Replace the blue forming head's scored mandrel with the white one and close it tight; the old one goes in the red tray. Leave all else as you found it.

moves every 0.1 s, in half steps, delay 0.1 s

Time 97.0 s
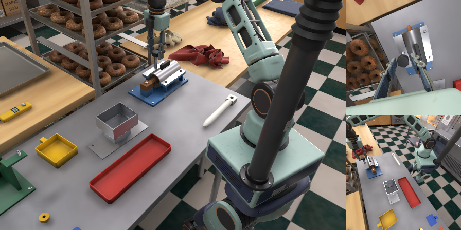C542 R485670547499600501567501426047e539576481

R500500500500612500500
R500500500501610499500
R500500500500612497500
R500500500499612499500
R500500500500610500500
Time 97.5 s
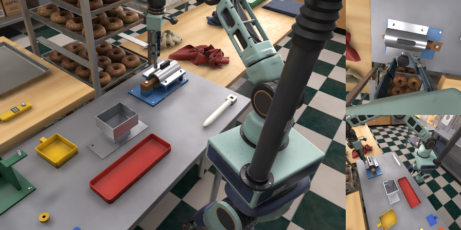C542 R485670547500600500467501405047e533575478

R500500500500610500500
R499500499500612500500
R500502500501612499500
R501500501501614499500
R500500500500610500500
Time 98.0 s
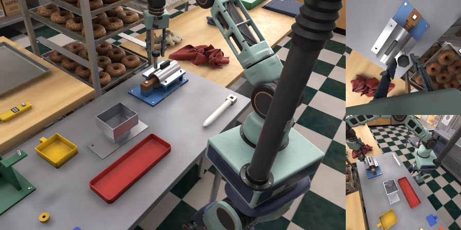C542 R485670547500600500402500482047e528576474

R500500500500612500500
R500502500500610500500
R500502500500612500500
R501500499499610499500
R501500499499610499500
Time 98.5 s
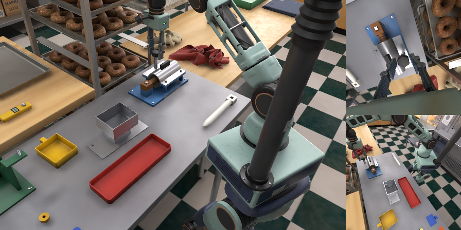C542 R485670548500600500437500577047e523577471

R500500500500610500500e476510485
R500500500501612499500
R499500499501612499500
R500500500500612500500
R500500500500610500500
